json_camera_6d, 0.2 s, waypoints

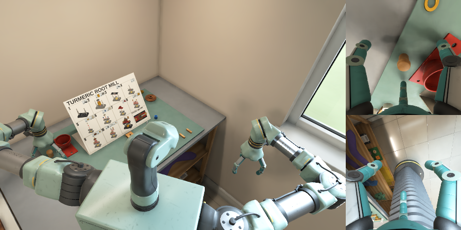R 322 227 1016, -6 75 66, -1 66 -75, 102, tips 0 -59 147, 51 30 147, -51 30 146. L -622 194 1153, -6 74 67, -24 -66 71, 142, tips 0 83 146, 71 -41 146, -71 -41 146. Base. Camera 986, 6 -74 -67
{"right": {"position": [0.322, 0.227, 1.016], "rotation": [0.998, 0.050, 0.035, -0.007, 0.665, -0.747], "gripper": 0.102, "thumb": [0.000, -0.059, 0.147], "index": [0.051, 0.030, 0.147], "middle": [-0.051, 0.030, 0.146]}, "left": {"position": [-0.622, 0.194, 1.153], "rotation": [-0.969, 0.112, -0.218, -0.237, -0.660, 0.713], "gripper": 0.142, "thumb": [0.000, 0.083, 0.146], "index": [0.071, -0.041, 0.146], "middle": [-0.071, -0.041, 0.146]}, "base": [0.000, 0.000, 0.000]}

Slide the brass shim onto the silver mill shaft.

{"right": {"position": [0.322, 0.227, 1.016], "rotation": [0.998, 0.055, 0.038, -0.009, 0.670, -0.742], "gripper": 0.102, "thumb": [0.000, -0.059, 0.147], "index": [0.051, 0.030, 0.147], "middle": [-0.051, 0.029, 0.146]}, "left": {"position": [-0.621, 0.186, 1.146], "rotation": [-0.972, 0.113, -0.206, -0.229, -0.654, 0.721], "gripper": 0.142, "thumb": [0.000, 0.082, 0.147], "index": [0.070, -0.040, 0.146], "middle": [-0.071, -0.041, 0.147]}, "base": [0.000, 0.000, -0.001]}
